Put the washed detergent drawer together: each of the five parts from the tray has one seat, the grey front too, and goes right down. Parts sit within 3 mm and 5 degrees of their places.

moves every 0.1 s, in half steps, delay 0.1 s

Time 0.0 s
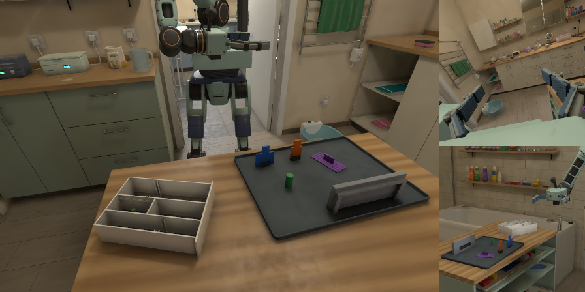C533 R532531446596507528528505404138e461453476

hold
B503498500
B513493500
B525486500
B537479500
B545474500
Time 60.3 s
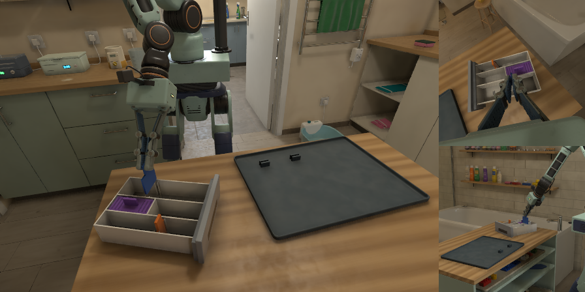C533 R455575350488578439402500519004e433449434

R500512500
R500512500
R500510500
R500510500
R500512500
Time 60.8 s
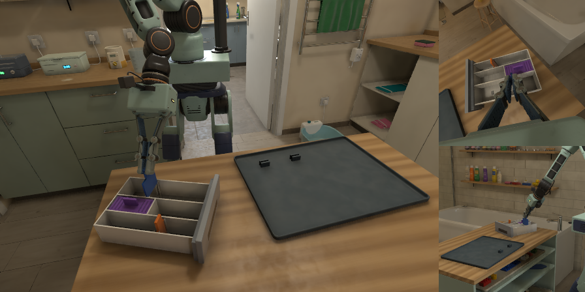C533 R455578350488578439402500519004e432452432

R500512500
R500510500
R500510500
R500512500
R500512500
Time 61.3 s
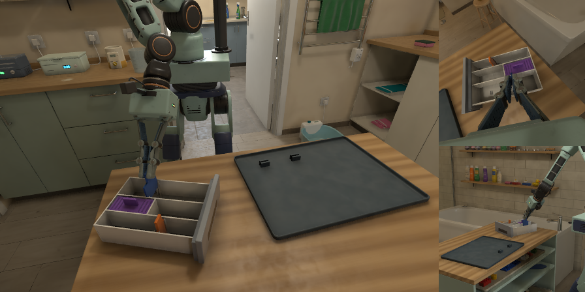C533 R455581350488578439402500519004e430455430

R500510500
R500510500
R500512500
R500512500
R500510500
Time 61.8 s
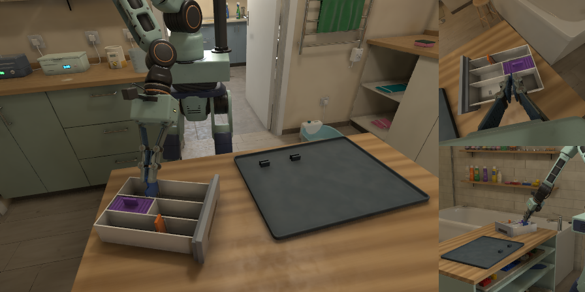C533 R455584349488578439402500519004e429457428

R500510500
R500512500
R500512500
R500510500
R500510500
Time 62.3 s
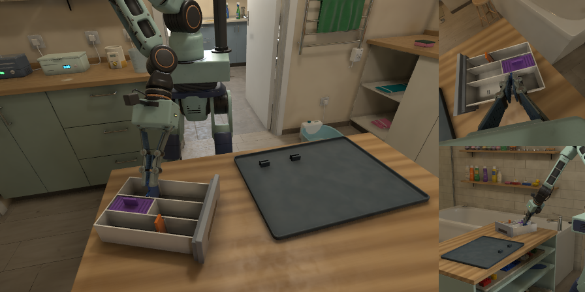C533 R455587349488578439402500519004e428460427

R500512500
R500512500
R500510500
R500500500
hold
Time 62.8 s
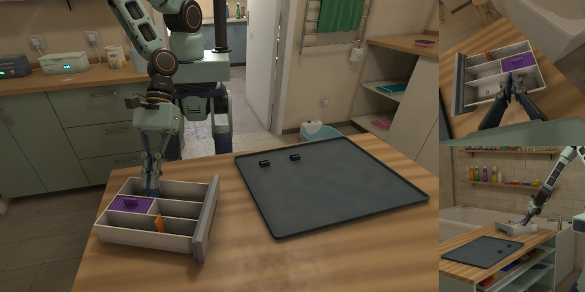C533 R455589349488578439402500519004e427462425

hold
hold
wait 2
R500500500501500498514
hold
hold
